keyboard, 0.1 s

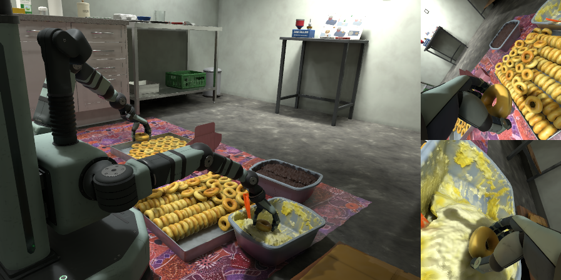R 237 710 1112, -14 98 -11, 99 14 -2, 60, tips 13 3 104, 17 76 105, 3 76 105, -11 72 102. L -291 456 1382, 0 100 0, -72 1 -69, 60, tips 12 -3 104, 18 -76 105, 3 -76 105, -11 -71 102. Base. Camera 834, 1 31 95, 100 -4 0

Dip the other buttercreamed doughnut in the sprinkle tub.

R> a2 s1 i1 q3 x15 L> x3
